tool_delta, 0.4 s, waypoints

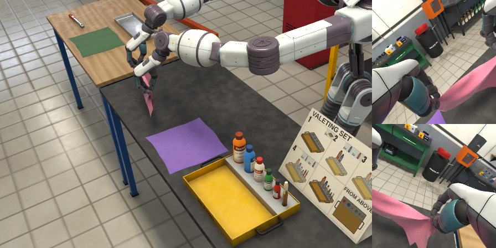R -329 1063 1813, 0 100 0, -97 0 -24, 0, tips 24 63 149, 30 83 153, 6 57 153. L -274 1071 1601, 1 100 0, 97 -1 24, 0, tips 21 -44 153, 30 -62 154, 6 -60 153. Base. Camera 1288, -6 63 78, 100 9 0

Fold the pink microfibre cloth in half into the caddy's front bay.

R500501498500500500500t499500500i500500500m500499499 L502499499501500500501t502489496i500507497m500501499 B500501500
